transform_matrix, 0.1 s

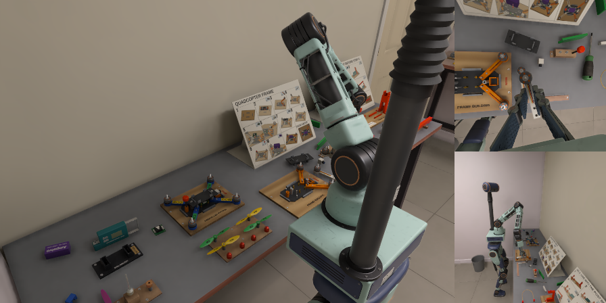R 322 -377 121, 19 -15 -97, 24 -95 20, 15. Base. Camera -277 664 833, 66 -54 -53, -64 -77 -1
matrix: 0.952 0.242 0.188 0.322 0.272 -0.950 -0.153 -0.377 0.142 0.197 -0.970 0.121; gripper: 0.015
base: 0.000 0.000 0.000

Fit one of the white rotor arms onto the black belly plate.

matrix: 0.917 0.352 0.191 0.340 0.385 -0.905 -0.182 -0.325 0.109 0.241 -0.965 0.131; gripper: 0.009
